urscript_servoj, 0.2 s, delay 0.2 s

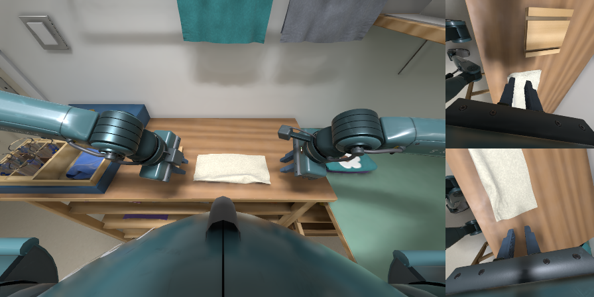R joints 102 66 -107 139 -108 66 -5, 368 -185 66, 33 19 -92, 94 -15 30, 21. L joints 118 48 -123 140 -110 55 -5, 357 118 74, 33 -25 -91, 91 -16 38, 21. Torso joints 322. Base. Head 0 48. Camera 108 0 428, 67 0 -74, 0 -100 0
servoj([1.7751, 1.1440, -1.8734, 2.4308, -1.8929, 1.1544, -0.0926]) # right
rq_move(206) # right
servoj([2.0515, 0.8392, -2.1398, 2.4469, -1.9128, 0.9568, -0.0833]) # left
rq_move(206) # left
set_torso([0.322])
set_base([0.000, 0.000, 0.0000])
set_head([0.0016, 0.8384])

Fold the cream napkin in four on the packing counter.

servoj([1.7841, 1.0390, -1.8358, 2.3336, -1.7927, 1.2622, 0.1378]) # right
servoj([2.1181, 0.8149, -2.1661, 2.4126, -1.7771, 0.9401, -0.3910]) # left
set_torso([0.320])
set_base([0.000, 0.000, 0.0001])
